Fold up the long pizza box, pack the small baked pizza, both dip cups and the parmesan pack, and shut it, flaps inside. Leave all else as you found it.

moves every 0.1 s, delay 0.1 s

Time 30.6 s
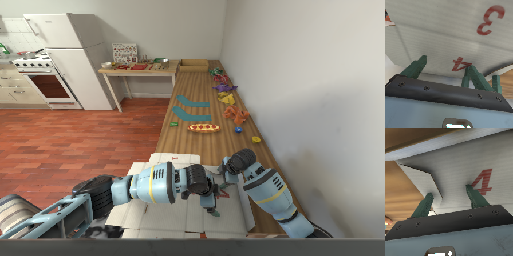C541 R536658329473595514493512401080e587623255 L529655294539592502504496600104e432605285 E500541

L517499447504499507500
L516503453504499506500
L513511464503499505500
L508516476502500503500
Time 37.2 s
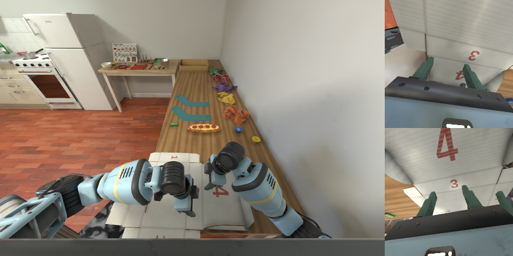C541 R514640314470595509494507400069e580621261 L499645295528596499505500600077e410598284 E500541

R464511451499500500509 L452511527500500500507
R463510453499499500500 L453510527
R462511454499499500510 L454511527500500499506
R461512456 L458513524
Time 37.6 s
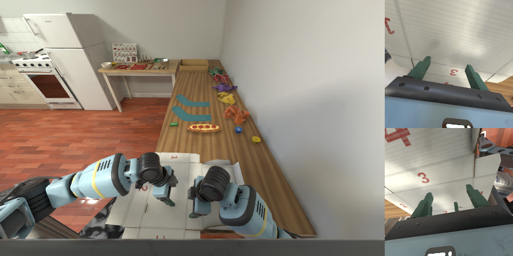C541 R496645290470595508494506400091e571628249 L476650308529596499505500600090e391592276 E500541

R460513457501500500512 L464515520
R460515462502501501500 L475520514
R462517468503501501503 L485523509
R470521477503500500500 L493518503
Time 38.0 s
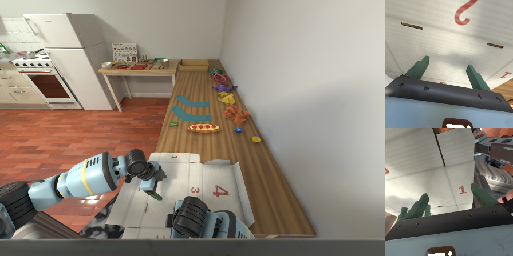C541 R481650275469595510493509401106e564630242 L465657314529596498505500600090e386591273 E500541

R480523486503500500500 L498511501
R490519494 L500507500
R497513498 L499508500
L499508500
